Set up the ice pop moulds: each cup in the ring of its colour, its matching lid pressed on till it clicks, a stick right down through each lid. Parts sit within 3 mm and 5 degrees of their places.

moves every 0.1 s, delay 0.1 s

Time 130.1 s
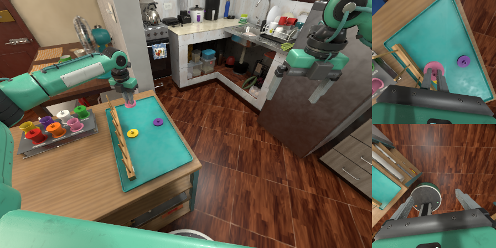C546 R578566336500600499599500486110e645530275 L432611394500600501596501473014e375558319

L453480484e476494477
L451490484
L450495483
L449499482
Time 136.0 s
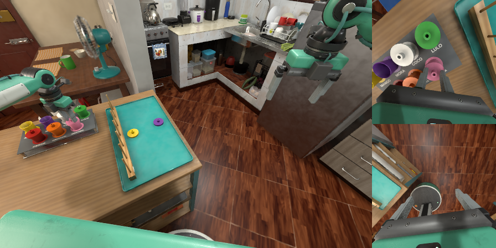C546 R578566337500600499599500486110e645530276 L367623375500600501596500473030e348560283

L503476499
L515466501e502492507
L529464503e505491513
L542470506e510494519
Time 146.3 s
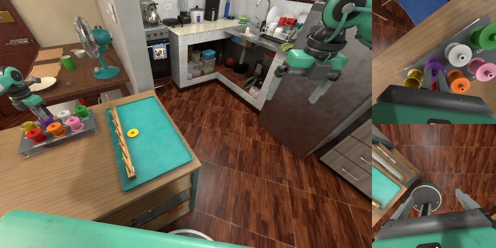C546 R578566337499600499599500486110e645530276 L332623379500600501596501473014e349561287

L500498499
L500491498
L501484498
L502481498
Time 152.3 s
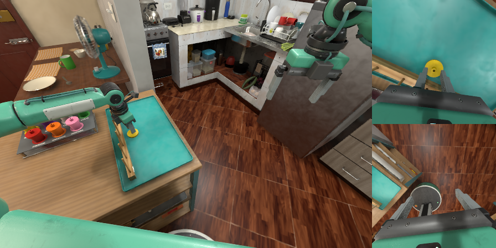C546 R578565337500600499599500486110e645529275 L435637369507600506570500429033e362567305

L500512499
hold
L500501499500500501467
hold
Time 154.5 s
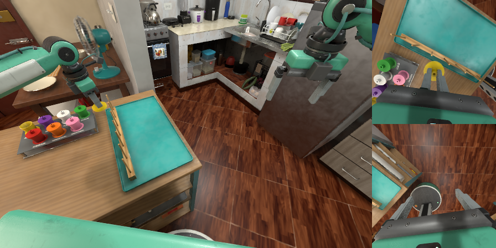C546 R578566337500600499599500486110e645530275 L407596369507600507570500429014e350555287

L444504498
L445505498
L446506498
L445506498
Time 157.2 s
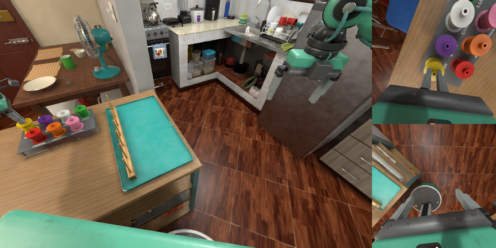C546 R578565337500600499599500486110e645529275 L316619369506600506570500428014e346559278

L500500498
L499502498
L500504499
L501504500
L501503499
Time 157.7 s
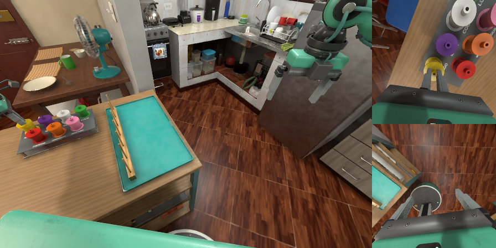C546 R578565337500600499599500486110e645529275 L316621369506600506570500429014e346559278

L501502499
hold
L501500499
hold
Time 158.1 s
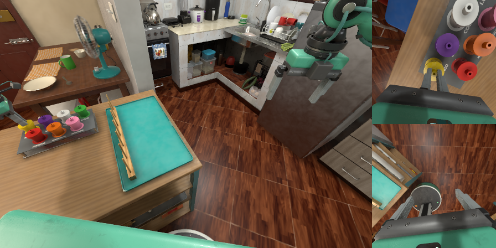C546 R578565337500600499599500486110e645529276 L316622369506600506570501429014e346560278

hold
L501503499
L501506499
L501509499
L500510499
L500508499
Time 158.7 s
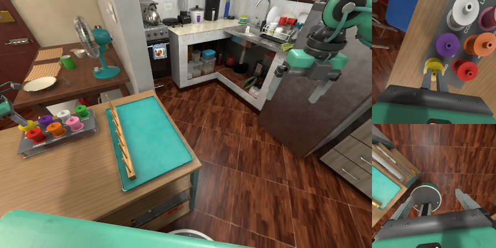C546 R578566337500600499599500486110e645529276 L315623369505600507570501429014e346560279

L500504499
L500498499
L500491499
L501484499
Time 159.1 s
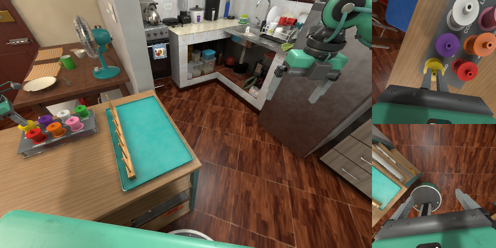C546 R578566337500600499599500486110e645529276 L316622369506600506570500428014e346560278

L502481498
L502484498
L501489499
hold
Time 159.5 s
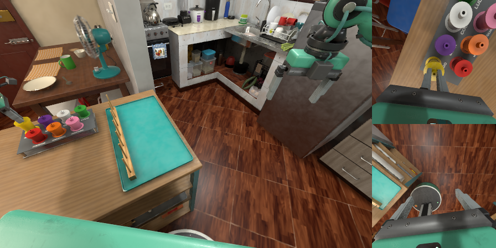C546 R578565337500600499599500486110e645529276 L316616369506600506570500429014e346559278

L501497499
hold
hold
hold
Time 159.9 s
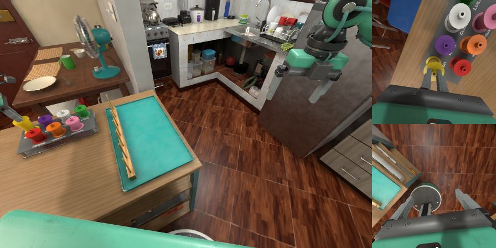C546 R578565337500600499599500486110e645529275 L316615369506600506570500429014e346558278

hold
L500508499
L500516499
L500517499
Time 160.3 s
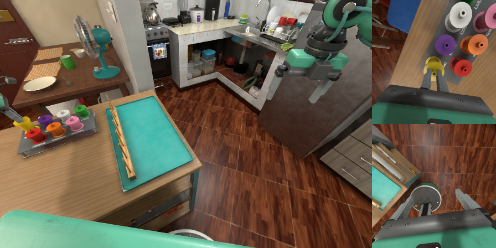C546 R578565337500600499599500486110e645529275 L315619369506600506570500429014e346559278

L501512499500500500516
hold
L501500499
hold
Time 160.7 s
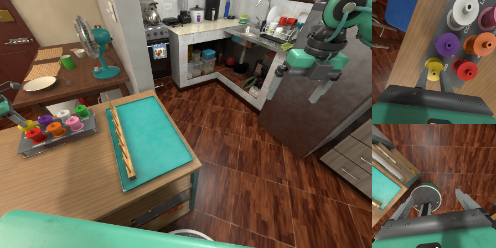C546 R578565337500600499599500486110e645529276 L315622369506600506570500429030e346560278

hold
hold
L501488499
L503476499
L513463498
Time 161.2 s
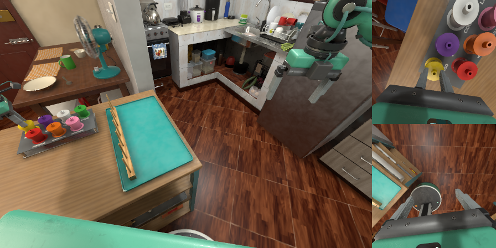C546 R578565337500600499599500486110e645529275 L316620369506600506570500429030e346559278

L525459497
L537464496499500501500
L546473496e497494490
L552482496499500501500e497496492
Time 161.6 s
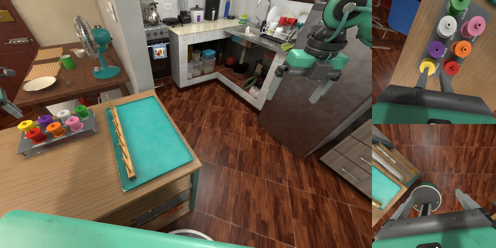C546 R578565337500600499599500486110e645529276 L327605368505600506570501429030e344557273

L554487496e500498495
L555492496499500500500e501500500
L555494496499500500500e502500503
L555496496499500501500e503500506
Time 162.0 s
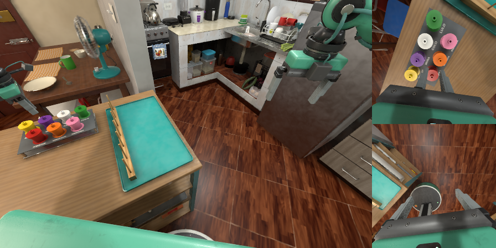C546 R578566337500600499599500486110e645530276 L347601367504600505570501429030e344557271

L555496496499500501497e504499509
L556497496e504499513
L556497496499500500500e506498516
L555498496498500500500
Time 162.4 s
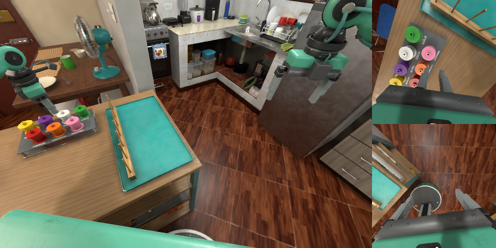C546 R578566337500600499599500486110e645529276 L373599365502600504570501429027e345556275

L555497496
L556497496499500501500
L555497496
L555497496499500501500e514497529
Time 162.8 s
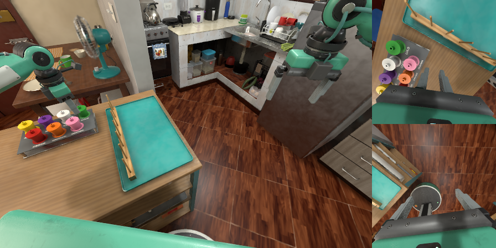C546 R578566337500600499599500486110e645529276 L396599363501600502570501429027e348556284

L554498496e515495529
L553505496499500500500
L547514497
L531521497
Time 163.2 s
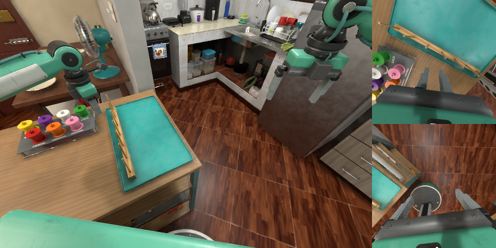C546 R578565337500600499599500486110e645529275 L416599362500600501570501429027e353554292

L514523498500500500500
L503515498
hold
L500499500
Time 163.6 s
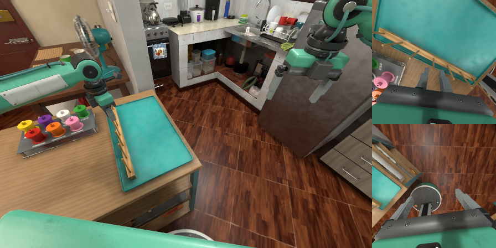C546 R578565336500600499599500486110e645529275 L424607361500600500570500429027e356556297

hold
hold
hold
L499499498
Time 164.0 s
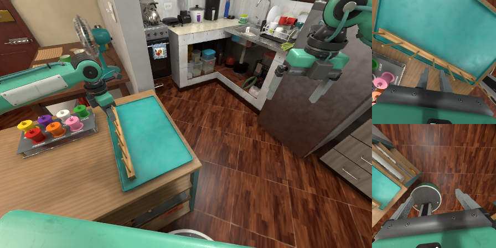C546 R578565337500600499599500486110e645529275 L424607361500600500570500429027e356556297

hold
hold
hold
L500509499
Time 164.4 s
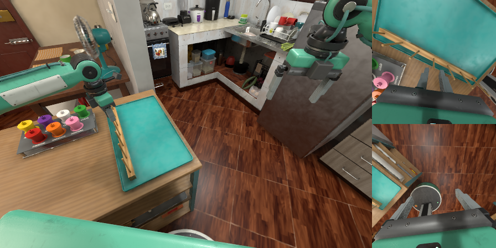C546 R578565337500600499599500486110e645529275 L424607361500600500570500429027e356556297

L499517500
L499521500
L500518499
L500511498
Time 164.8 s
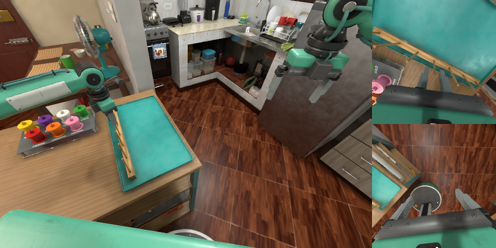C546 R578565337500600499599500486110e645529275 L424615361500600500570500429027e356559297

L501503499
hold
L500499499500500500473
hold
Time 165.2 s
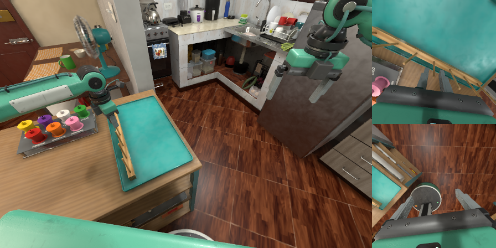C546 R578565337500600499599500486110e645529275 L424616361500600500570500429023e356559297

hold
hold
hold
hold
L501487499
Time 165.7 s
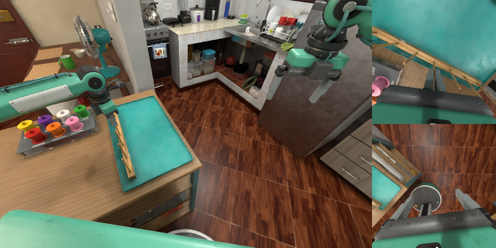C546 R578565337500600499599500486110e645529275 L424616361500600500570500429005e356559297

L500473499
L497458499e501487500
Re500498500 L490451499e499484498
L475455500e494487490
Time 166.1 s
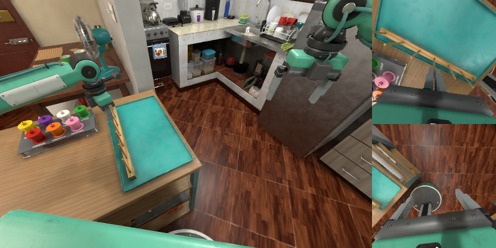C546 R578566337500600499599500486110e645529275 L422602361500600501570500429005e355555296

L460465501e490494483
L450474502e489496480
L447481501e489498479
L446485501e490500480
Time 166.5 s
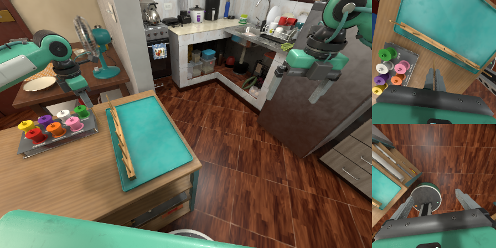C546 R578566337500600499599500486110e645529275 L402590363501600500570500429005e350553287

L446487502e492501483
L445490502e493500484
Re499504503 L446491502
L445491502500500500500
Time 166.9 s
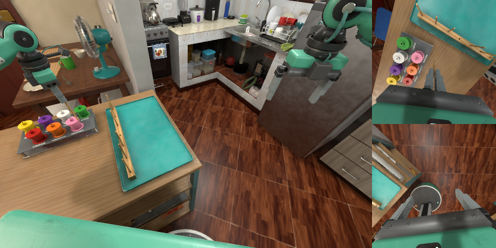C546 R578566337500600499599500486110e645529275 L379585364500600500570500429005e347553279

L445491502
L445491502
L446491502
L445492502
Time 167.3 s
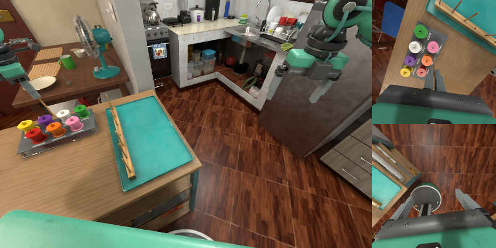C546 R578565337500600499599500486110e645530276 L355582366501600500570499429005e346553276

L445492502e502495504
L445491502e504493508
L446491502
L447494502
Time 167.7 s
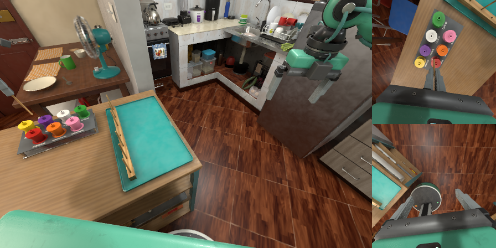C546 R578565337500600499599500486110e645529276 L334579367501600500570499429005e346551278

L450498503
L464509502
L482517501
L494513500
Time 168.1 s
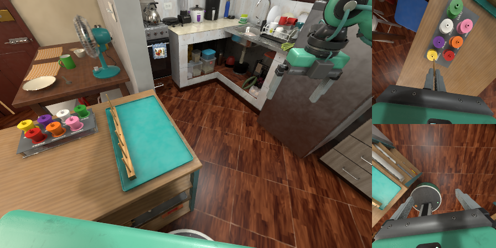C546 R578565337500600499599500486110e645529275 L316582368500600500570500429005e349550284

hold
hold
hold
hold
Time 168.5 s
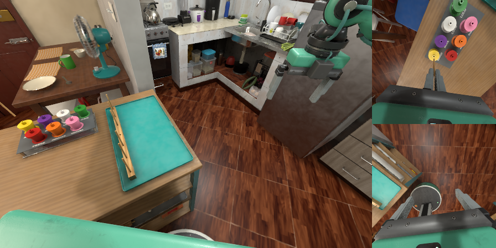C546 R578565337500600499599500486110e645529275 L315583368499600500570501429005e349551284

hold
L502499499
hold
L502498499
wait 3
L500508500
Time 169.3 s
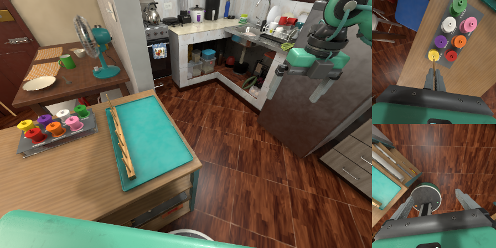C546 R578565337500600499599500486110e645529275 L315583368499600500570500429005e349551284

L500517500
L500520500
L500517499
L500514499
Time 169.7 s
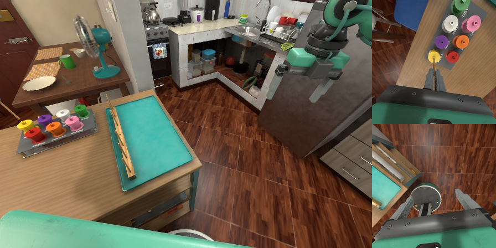C546 R578565337500600499599500486110e645529275 L315590369500600500570500429005e348553283

L501511499
L501506499
hold
hold
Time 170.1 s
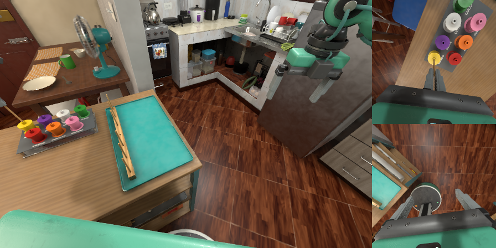C546 R578565337500600499599500486110e645529275 L315595369500600500570500429005e348554282

hold
hold
L501514499
L501531499
L500539499e500507498
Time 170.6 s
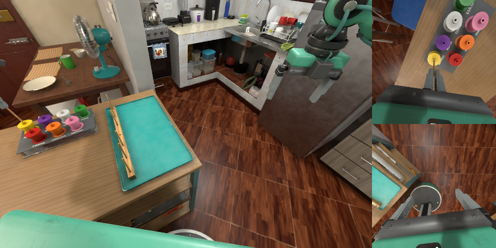C546 R578565337500600499599500486110e645529276 L315601369499600500570500429005e348556282

L500537499e500505499
L501526498
L502515498
L502507499
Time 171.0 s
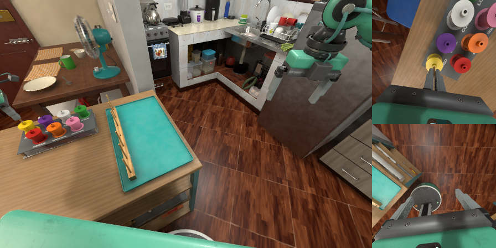C546 R578566337500600499599500486110e645530275 L315614369500600500570500429005e347558281

L501504499500500500519
hold
hold
hold
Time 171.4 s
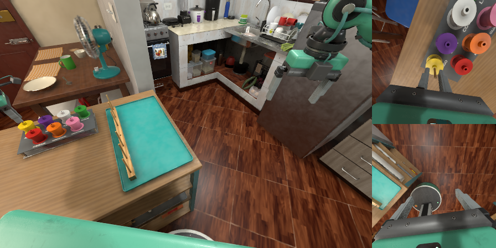C546 R578566337500600499599500486110e645530275 L315616369500600500570500429024e347559281

hold
hold
hold
L501487499
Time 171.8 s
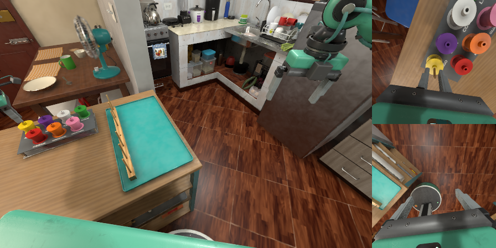C546 R578566337500600499599500486110e645530276 L315616369500600500570500429024e347559281

L502474499
L508461496
L517456492
L530462487500499501500
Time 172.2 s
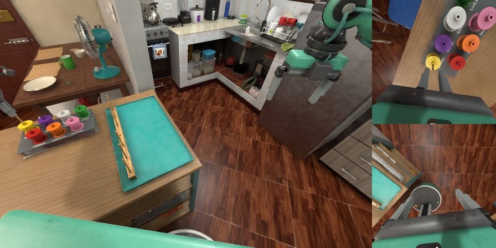C546 R578566337500600499599500486110e645530275 L318602368500600500570500429024e346556278

L542474482
L548485479499498500500
L551491479498498500500
L551496479498498500500
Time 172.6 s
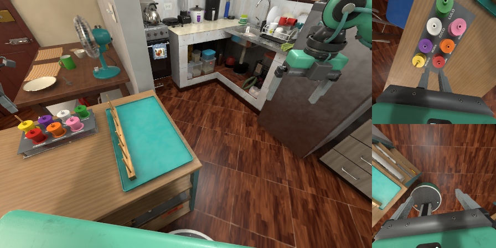C546 R578566337500600499599500486110e645530276 L337594360498600500572501431024e343556268

L552499479499498500500
L552500478499498500500
L553502478499498500500
L553503479499498500500
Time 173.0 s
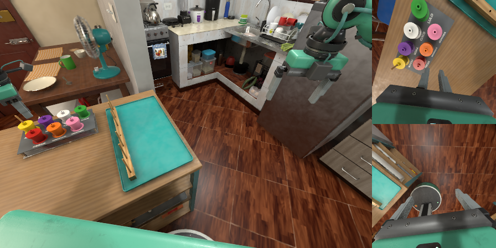C546 R578566337500600499599500486110e645530276 L356594352497600499574501432024e341556263

L552502479499498500500
L553502478499498500500
L552503478499498500500
L553503479498498500500
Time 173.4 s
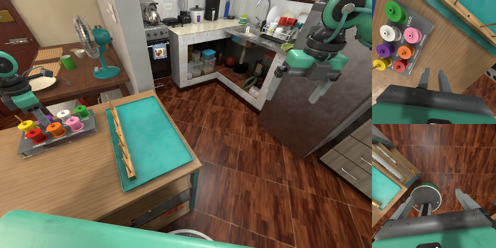C546 R578566337500600499599500486110e645530276 L380596342496600498576502435024e341556261

L553503479
L553503479499498500500
Re499500501 L553503479e505498520
L553502479499498499500e507497524
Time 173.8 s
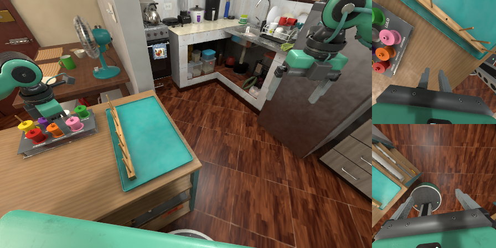C546 R578566337500600499599500486110e645530276 L401597333495600496578501437024e342556267

L553502479499498500500e509496529
L552503479498498500500
L553503479499498500503
L552503479499498500500
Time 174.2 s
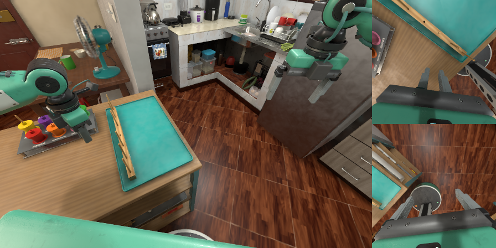C546 R578566337500600499599500486110e645529276 L420598326495600495579501439025e345555276

L552503478499498500500
L551507479499498500500
L548512481e527499545
L532519487499499499500e521502530
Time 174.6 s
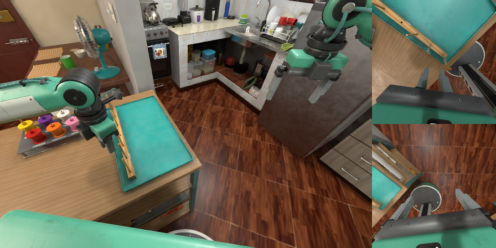C546 R578566337500600499599500486110e645529276 L442601317494600494581501441027e354554294

L516522493
L505515496
L501505498
hold
